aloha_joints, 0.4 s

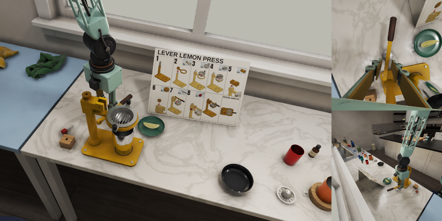R joints 37 51 117 0 12 -17, 568 -409 72, 0 0 -100, -35 -94 0, 36. Torso joints 255. Base. Camera -138 -768 879, 70 11 -71, 23 -97 8
[0.650, 0.883, 2.044, -0.001, 0.212, -0.297, 0.20, 0.255, 0.000, 0.000, 0.000]

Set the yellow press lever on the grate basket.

[0.650, 0.882, 2.047, -0.002, 0.207, -0.294, 0.00, 0.255, 0.000, 0.000, 0.000]
